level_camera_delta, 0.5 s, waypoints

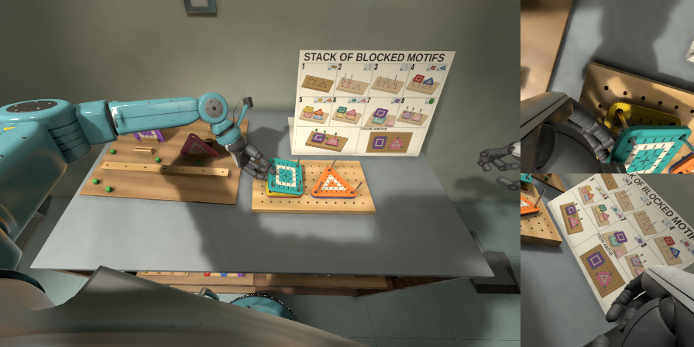R 552 400 273, -7 99 10, -50 -12 86, 9, tips 18 30 107, 18 64 107, 7 43 74. L 27 449 316, 83 28 -49, 26 -96 -10, 4, tips 15 -36 124, 24 -54 125, 7 -55 124. Base. Head 14 55. Camera 522, 0 82 57, 100 0 0

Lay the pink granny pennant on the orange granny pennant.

R500500500500500500501t500500500i500500500m500500500 L500500500500500500504t500501500i500497500m500497500 B500500500 E500500
